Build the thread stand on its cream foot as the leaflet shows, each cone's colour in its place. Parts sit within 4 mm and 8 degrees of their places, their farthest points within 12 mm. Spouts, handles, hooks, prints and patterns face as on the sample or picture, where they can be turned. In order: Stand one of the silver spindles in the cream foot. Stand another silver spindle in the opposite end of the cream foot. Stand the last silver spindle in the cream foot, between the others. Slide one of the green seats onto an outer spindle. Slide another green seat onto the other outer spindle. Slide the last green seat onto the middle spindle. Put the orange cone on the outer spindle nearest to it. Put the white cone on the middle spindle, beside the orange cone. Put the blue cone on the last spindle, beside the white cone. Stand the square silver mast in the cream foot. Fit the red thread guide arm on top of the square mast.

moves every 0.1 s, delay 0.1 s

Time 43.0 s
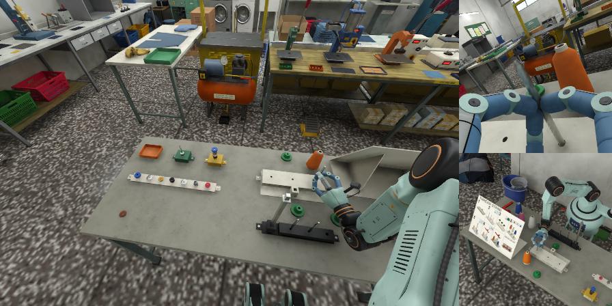C549 R594649348480503598557582509003t500493633i512508633m493503632e601560290

R500502500
R500503500
R500503500
R500503500
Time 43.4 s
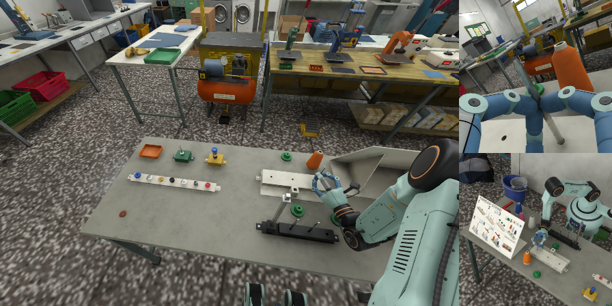C549 R594650348480503598557582509003t500493633i512507633m493503632e601560291

R500500500
hold
hold
hold
R500499500
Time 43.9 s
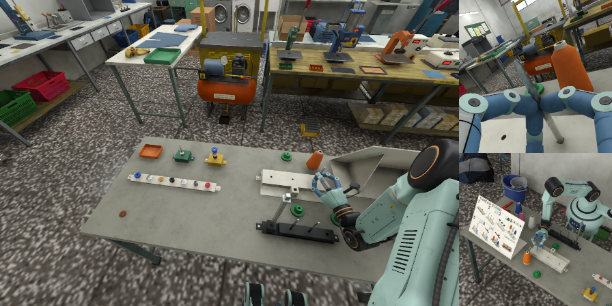C549 R594650348480503598557582509003t500493633i512508633m493503632e601561290

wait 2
Rt500500498i495497497m502500497
Rt500495499i499499499m497503499
Rt500492500i501500500m494505500
Rt500493500
Rt500495501m496504501
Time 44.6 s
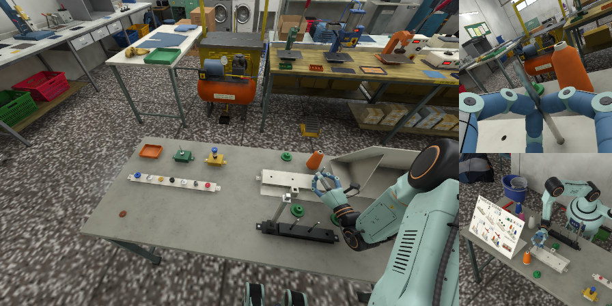C549 R594650348480503598557582509008t500489632i512508633m490504632e601560290

Rt500498500
Rm499500500
R501500498t500498500i503501500m498501500
R502498494
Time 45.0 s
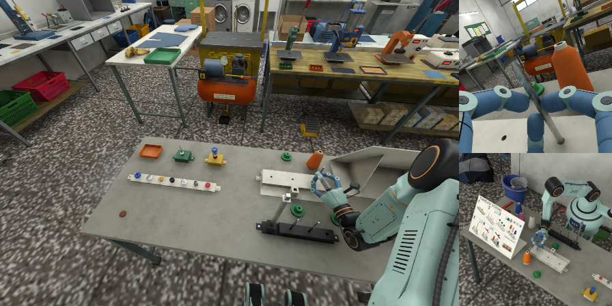C549 R594650348480503598557582509015t500484632i513508633m486508633e601560290

R502495489t500498500
R502492487
R503488488
R503480489
